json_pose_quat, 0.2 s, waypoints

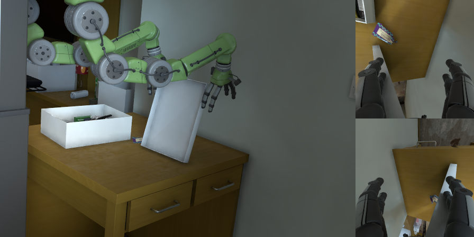R 677 -318 257, 29 19 -94, -96 4 -29, 126, tips 19 -74 147, 18 74 146, -18 74 146, -18 -74 147. L 670 -10 257, 31 -18 -93, 95 9 30, 126, tips 19 74 146, 18 -74 147, -18 -74 147, -18 74 147. Base. Camera -733 -1308 603, 74 63 -25, 66 -74 11
{"right": {"position": [0.677, -0.318, 0.257], "rotation": [0.176, -0.691, 0.701, -0.035], "gripper": 0.126, "thumb": [0.019, -0.074, 0.147], "index": [0.018, 0.074, 0.146], "middle": [-0.018, 0.074, 0.146], "ring": [-0.018, -0.074, 0.147]}, "left": {"position": [0.670, -0.010, 0.257], "rotation": [0.177, 0.674, 0.716, 0.039], "gripper": 0.126, "thumb": [0.019, 0.074, 0.146], "index": [0.018, -0.074, 0.147], "middle": [-0.018, -0.074, 0.147], "ring": [-0.018, 0.074, 0.147]}, "base": [0.000, 0.000, 0.000]}

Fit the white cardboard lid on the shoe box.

{"right": {"position": [0.599, -0.321, 0.267], "rotation": [0.222, -0.687, 0.688, -0.072], "index": [0.018, 0.074, 0.147]}, "left": {"position": [0.592, -0.013, 0.267], "rotation": [0.218, 0.667, 0.708, 0.081], "thumb": [0.019, 0.075, 0.147]}}
